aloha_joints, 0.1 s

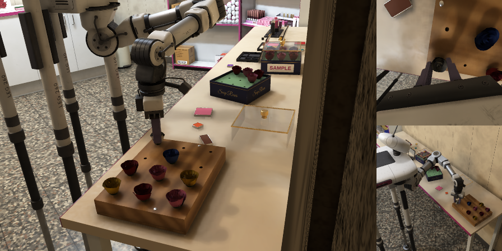R joints -28 103 91 124 80 81 52, 565 -227 70, 0 0 -100, 53 -85 0, 35. Torso joints 639. Base. Camera 1050 -928 510, -43 78 -44, 89 46 -6
[-0.484, 1.800, 1.596, 2.172, 1.394, 1.419, 0.908, 0.31, 0.639, 0.000, 0.000, 0.000]

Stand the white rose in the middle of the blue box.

[-0.496, 1.836, 1.526, 2.160, 1.324, 1.459, 0.924, 0.29, 0.640, 0.000, 0.000, 0.000]
